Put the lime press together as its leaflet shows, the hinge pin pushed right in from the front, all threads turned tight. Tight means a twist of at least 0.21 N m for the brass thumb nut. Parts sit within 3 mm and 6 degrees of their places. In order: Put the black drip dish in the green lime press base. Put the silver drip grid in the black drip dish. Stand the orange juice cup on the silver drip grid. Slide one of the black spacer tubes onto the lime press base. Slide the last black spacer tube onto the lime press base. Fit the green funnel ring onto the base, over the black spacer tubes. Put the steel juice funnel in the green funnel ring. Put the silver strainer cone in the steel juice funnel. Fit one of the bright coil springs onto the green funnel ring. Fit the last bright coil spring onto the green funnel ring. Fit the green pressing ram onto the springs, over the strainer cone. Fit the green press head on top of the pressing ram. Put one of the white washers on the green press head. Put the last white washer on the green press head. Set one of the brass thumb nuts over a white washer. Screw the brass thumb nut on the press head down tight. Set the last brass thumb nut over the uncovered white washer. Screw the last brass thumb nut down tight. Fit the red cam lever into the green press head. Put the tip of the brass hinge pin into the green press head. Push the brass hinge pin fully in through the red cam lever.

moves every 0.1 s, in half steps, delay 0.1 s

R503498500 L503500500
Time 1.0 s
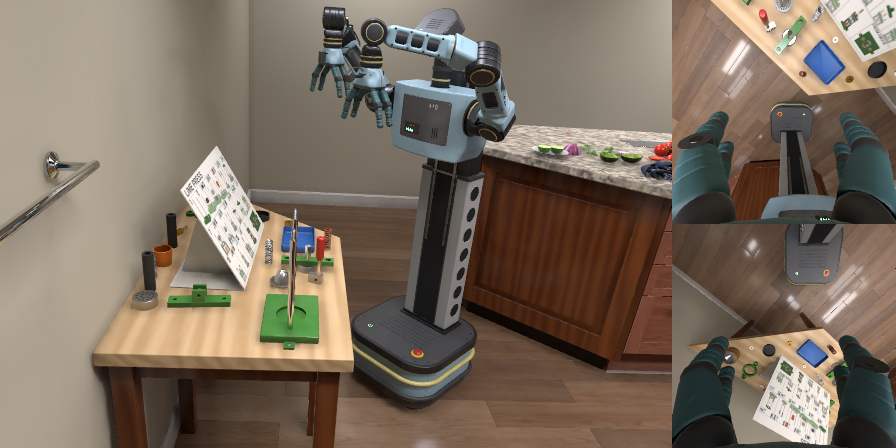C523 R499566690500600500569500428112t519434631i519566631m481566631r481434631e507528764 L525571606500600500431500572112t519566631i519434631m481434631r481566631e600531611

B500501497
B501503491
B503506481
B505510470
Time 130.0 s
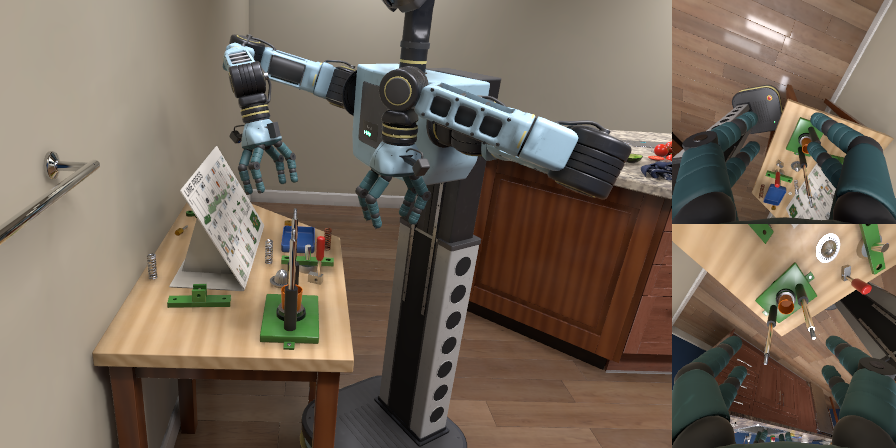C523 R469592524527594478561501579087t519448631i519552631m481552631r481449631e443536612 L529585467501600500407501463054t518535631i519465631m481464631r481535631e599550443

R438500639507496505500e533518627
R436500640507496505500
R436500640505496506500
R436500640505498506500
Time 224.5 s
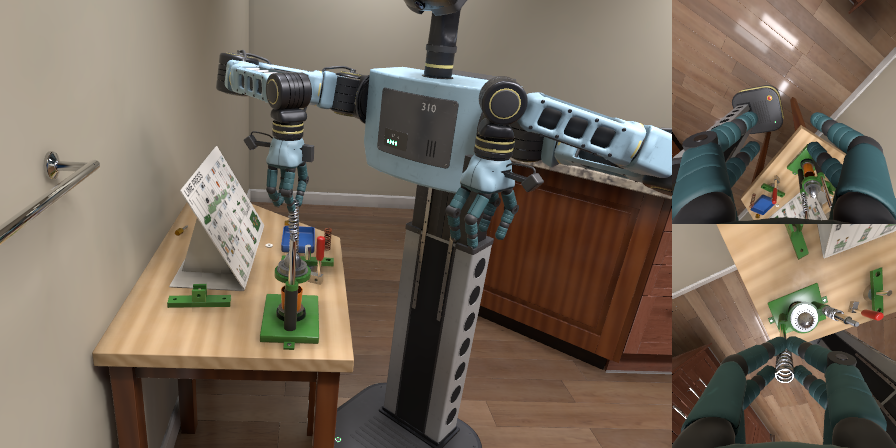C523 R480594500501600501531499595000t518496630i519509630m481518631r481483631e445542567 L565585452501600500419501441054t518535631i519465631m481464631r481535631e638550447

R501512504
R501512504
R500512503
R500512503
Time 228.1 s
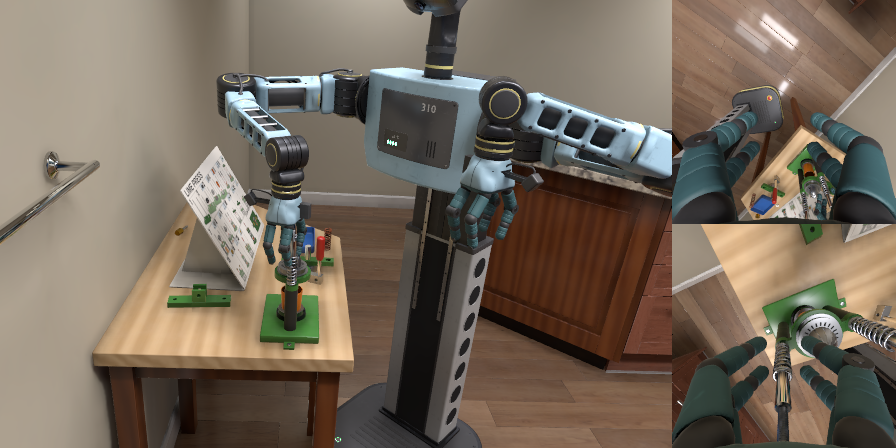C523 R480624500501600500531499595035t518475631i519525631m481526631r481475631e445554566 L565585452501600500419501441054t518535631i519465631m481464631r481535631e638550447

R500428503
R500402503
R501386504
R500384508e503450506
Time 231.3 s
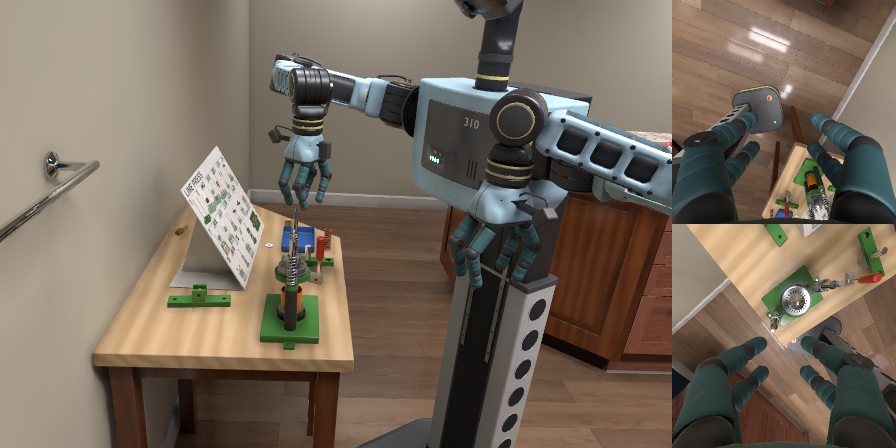C523 R489592500500600500554500584035t518475631i519525631m481526631r481474631e476542574 L560585417501600500407501464054t518535631i519465631m481464631r481535631e629550392

hold
hold
hold
R478510526500496500500t500495500i500505500m500504500r500495500
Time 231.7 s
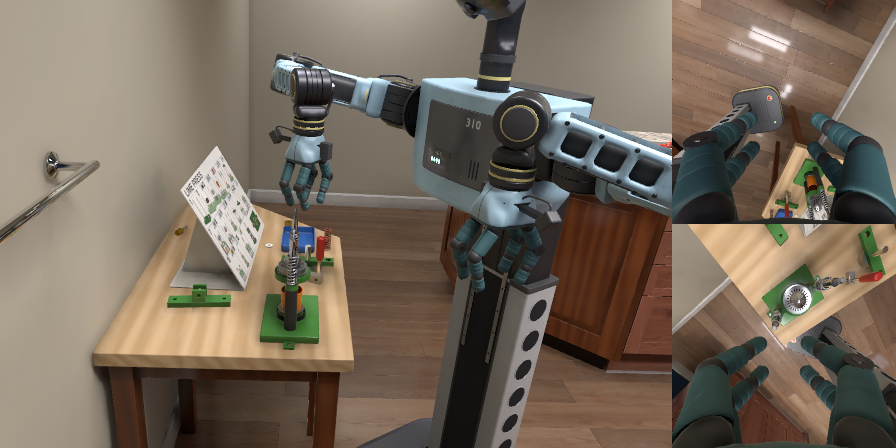C523 R490592499500600501554500584035t518475631i519525631m481526631r481474631e476542574 L560585416501600500407501464054t518535631i519465631m481464631r481535631e630550392

R456522549500490500500
R430534575500484500500
R414540593499482501500
R407544602499480501500
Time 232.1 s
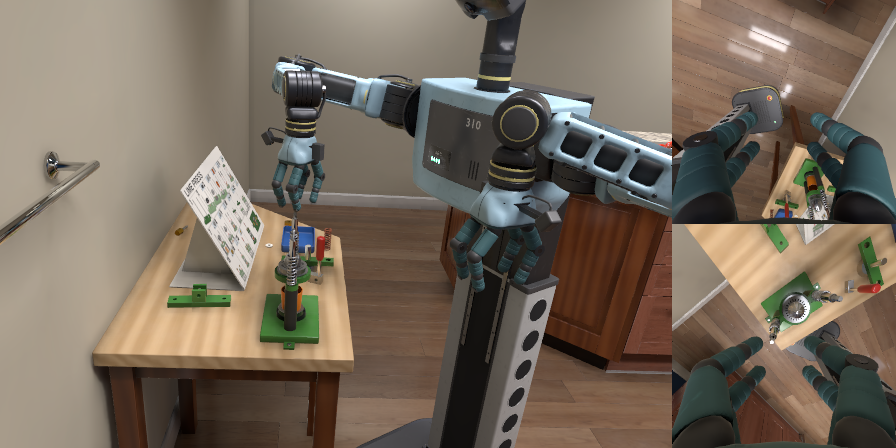C523 R484594504500600500551500586043t518470631i519529631m481529631r481470631e478544581 L560585416501600500407501464054t518535631i519465631m481464631r481535631e630550392

R404546605499480501500
R407548608501478501500
R415550611501478501500
R432552618501478501500
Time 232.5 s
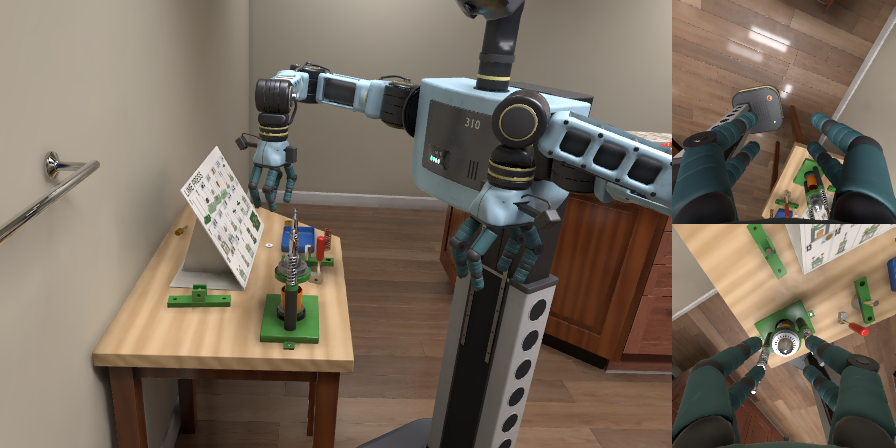C523 R469601520500600499541501591044t518470631i519530631m481530631r481470631e485549595 L560585417501600500407501464054t518535631i519465631m481464631r481535631e630550392

R453554623501480501500
R482554625501480501500
R509554625501480501500
R539552622501480501500
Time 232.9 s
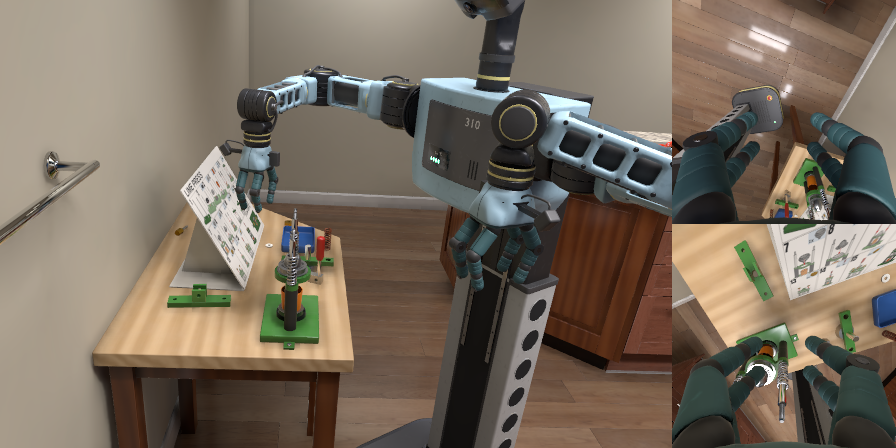C523 R460610538500600499531501595044t518470631i519530631m481530631r481470631e495552607 L560585417501600500407501464054t518535631i519465631m481464631r481535631e630550392

R565550617500480500500e619508573 Le497498500
R583548611500480500500e629504566
R596550604500480500500e641506555
R599554599500480500500
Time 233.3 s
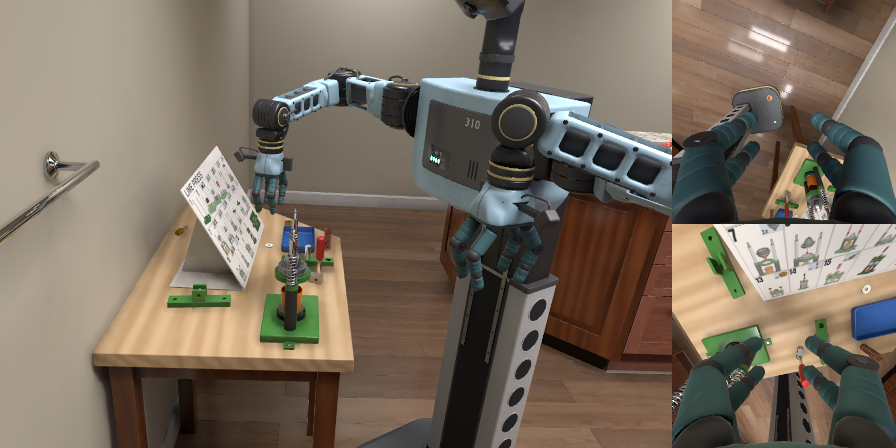C523 R467618557500600499520501598044t518470631i519530631m481530631r481470631e513553619 L560585417501600500407501464054t518535631i519465631m481464631r481535631e629550392

R597560593500480500500
R587570583501480499500
R576580571501480499500e587482509
R557590553501482499500
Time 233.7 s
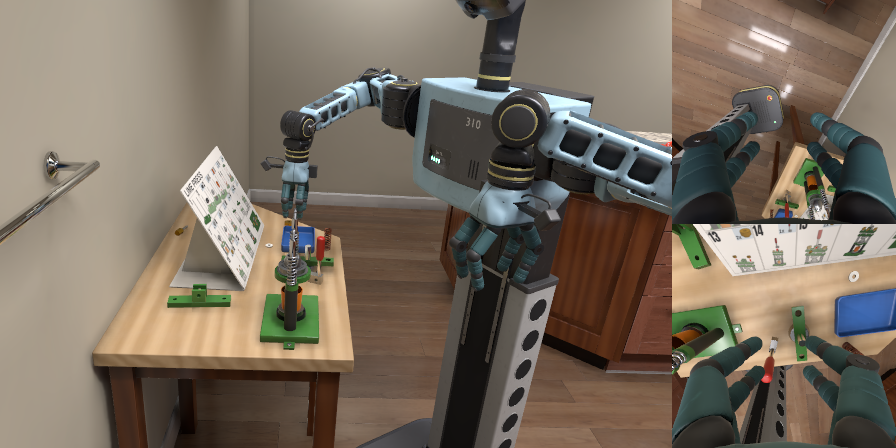C523 R482627572499600499509501600044t518470631i519530631m481530631r481470631e534552625 L560585417501600500407501464054t518535631i519465631m481464631r481535631e629550392

R541594538500484500500
R523590522
R512578510
R506558503
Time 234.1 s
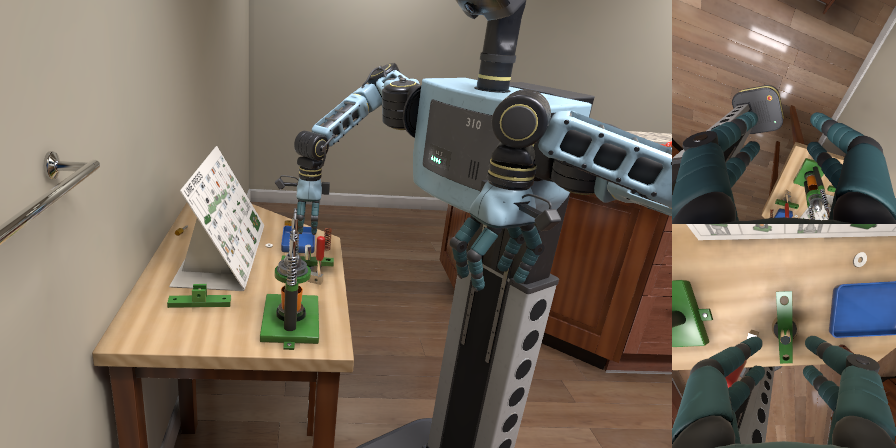C523 R490642579500600500500500600044t518470631i519530631m481530631r481470631e539550625 L560585417501600500407501464054t518535631i519465631m481464631r481535631e629550392

R504538502
R501522501e489508500
Re499508501
hold
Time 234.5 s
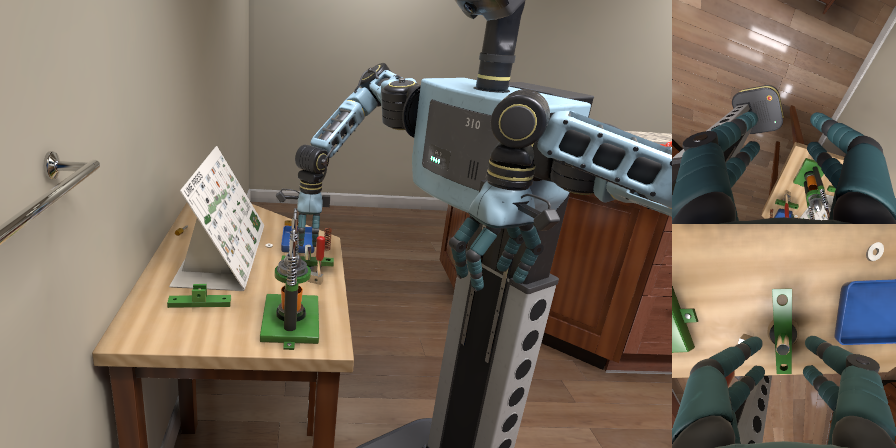C523 R490650580500600500499500600044t518470631i519530631m481530631r481470631e534551625 L560585417501600500407501464054t518535631i519465631m481464631r481535631e629550392

hold
hold
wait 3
R503500497
hold
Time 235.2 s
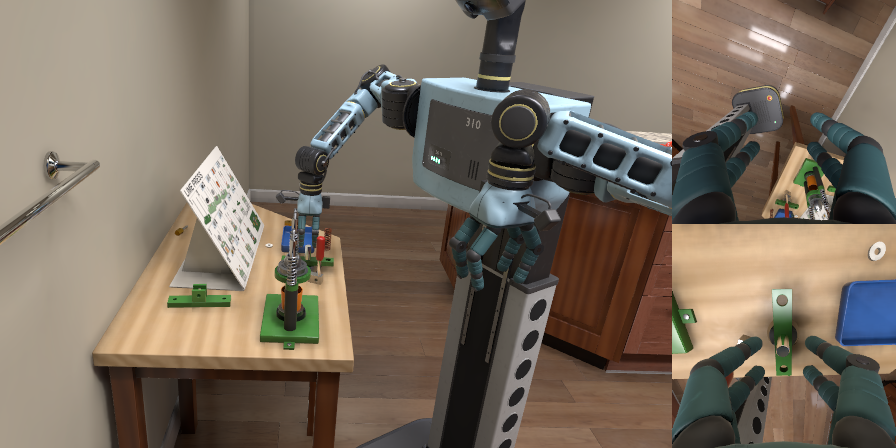C523 R490650580500600500499500600044t518470631i519530631m481530631r481470631e534552625 L560585417501600500407501464054t518535631i519465631m481464631r481535631e629550392

hold
hold
hold
R503520500501498499500
R503542500501496499500e458500493
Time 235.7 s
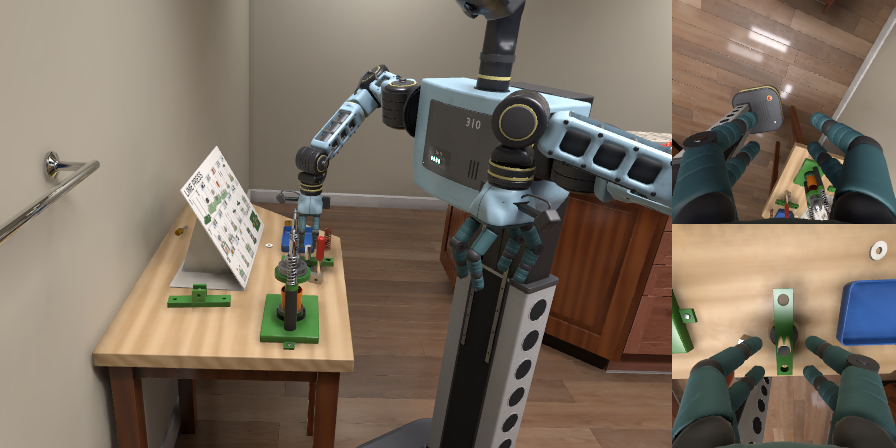C523 R490650579500600500499500600044t518470631i519530631m481530631r481470631e534552625 L560585417501600500407501464054t518535631i519465631m481464631r481535631e629550392

R503562500e431498487
R503570500e420498481
R503568500e422500480
R503558500e433504480
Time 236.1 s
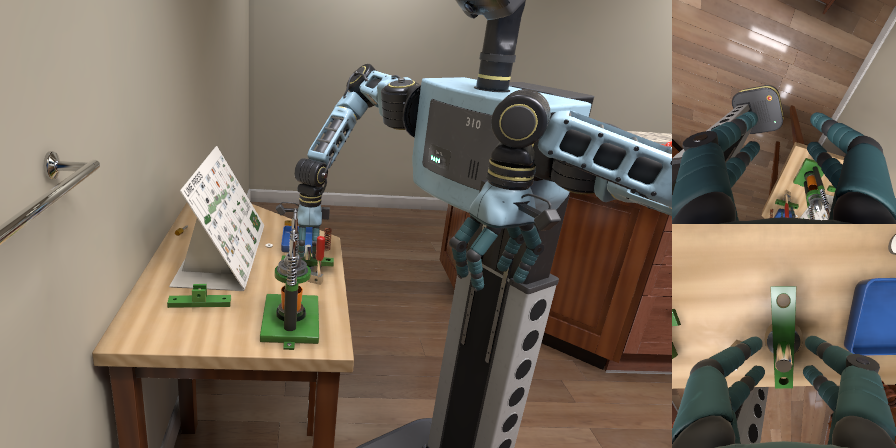C523 R490660579501600500498500600044t518470631i519530631m481530631r481470631e526552623 L560585417501600500407501464054t518535631i519465631m481464631r481535631e629550392

R503538500e454504485
Re476502492
hold
Rt500506500i500494500m500495500r500506500
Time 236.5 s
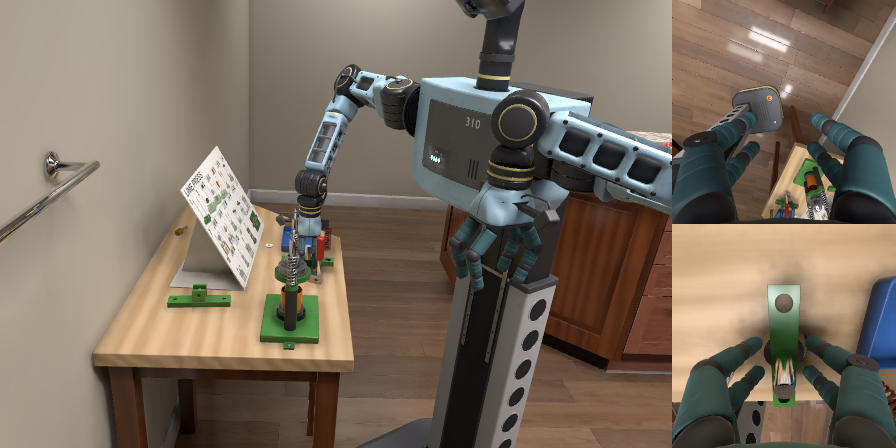C523 R490666579501600500497500600044t518470631i519530631m481530631r481470631e517552620 L560585417501600500407501464054t518535631i519465631m481464631r481535631e629550392

Rt500512500i500488500m500488500r500512500
Rt500512500i500488500r500512500
Rt500503499i500495499m500496499r500504499
Rt500511496i500482493m500483494r500518494
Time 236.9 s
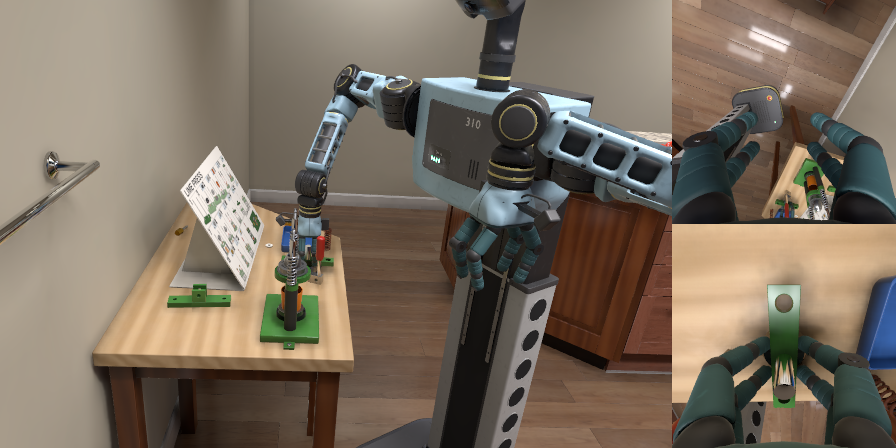C523 R490666579500600500497500600024t518480631i519520631m481520630r481480631e517552620 L560585417501600500407501464054t518535631i519465631m481464631r481535631e629550392

Rt500522489i500466482m500468483r500532483
Rt500528485i500459474m500460475r500540475
Rm500461476
Rt500526487
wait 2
R503482500
R503462500
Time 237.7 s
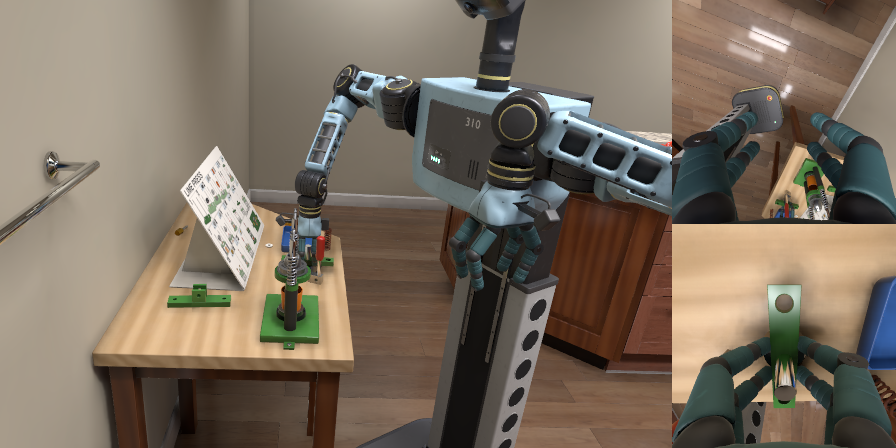C523 R490666579501600500497500600021t518482630i519519630m481519630r481482630e517552620 L560585417501600500407501464054t518535631i519465631m481464631r481535631e629550392

R503430500
R503404500
R501380499500498500500
R500372497500492500500
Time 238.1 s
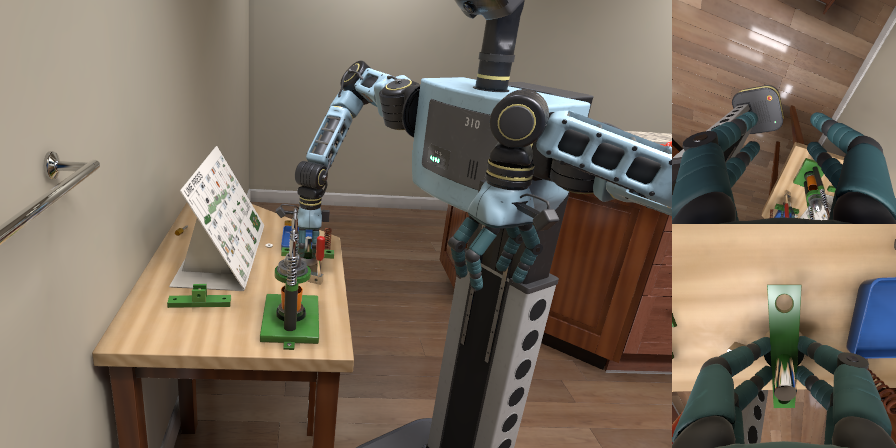C523 R490658579500600500498500600021t518482630i519519630m481519630r481482630e523549622 L560585417501600500407501464054t518535631i519465631m481464631r481535631e629550392

R493370487500476500500e573468509
R483374475500460500500e551482505
R471380456500448500500
R459386440499440499500
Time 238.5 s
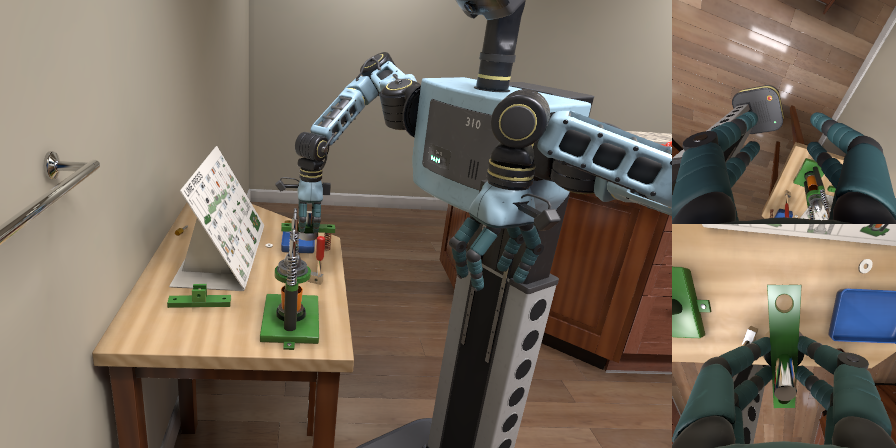C523 R489638578500600500488500599021t518482630i519519630m481519630r481482630e535543624 L560585417501600500407501464054t518535631i519465631m481464631r481535631e629550392

R448392426499436499500
R441398418500434500500
R440402408499434501500
R443406403499434501500
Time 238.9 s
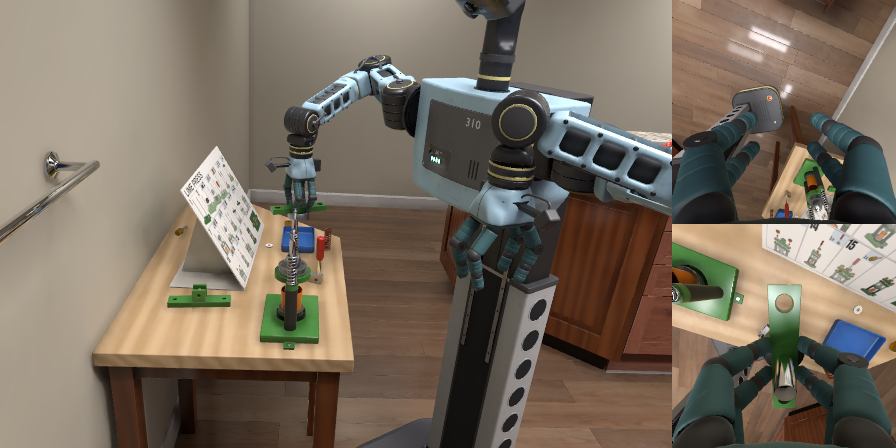C523 R482621568501600500457500590021t518482630i519519630m481519630r481482630e530545623 L560585417501600500407501464054t518535631i519465631m481464631r481535631e629550392

R453408396499434501500
R466410392500434500500
R485412386500434500500
R500416383499436501500
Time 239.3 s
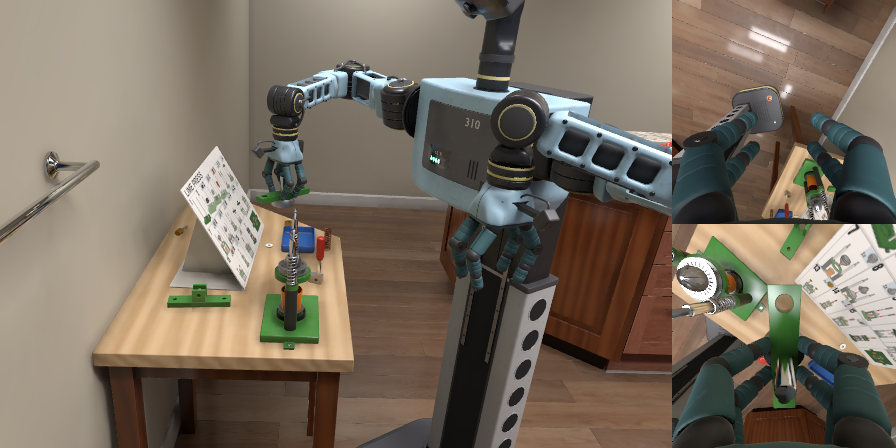C523 R474607552500600500428500569021t518482630i519519630m481519630r481482630e512549618 L560585417501600500407501464054t518535631i519465631m481464631r481535631e629550392

R519422379499436501500
R533432380499436501500
R546444384499438501500e409502407 Le499500501
R548460393500444500500e420498408
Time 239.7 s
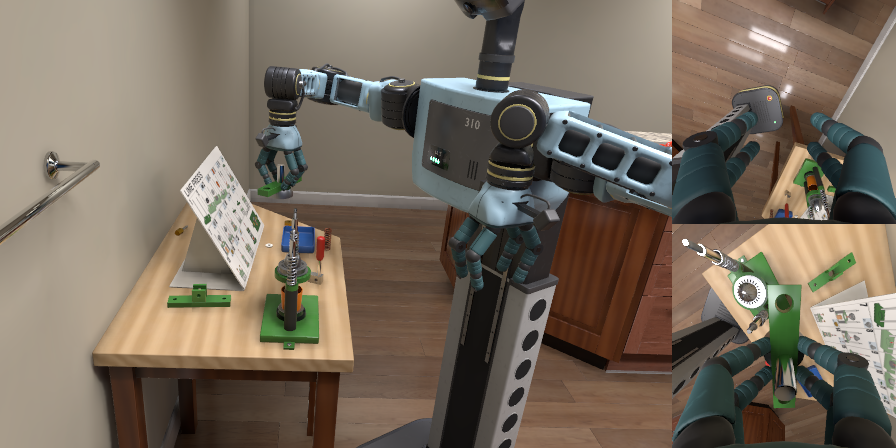C523 R475595534500600500409500540021t518482630i519519630m481519630r481482630e495552607 L560585417501600500407501464054t518535631i519465631m481464631r481535631e629550392

R546480408500452500500e435496415
R540502425500458500500
R532528443499462499500
R523548460497464500500
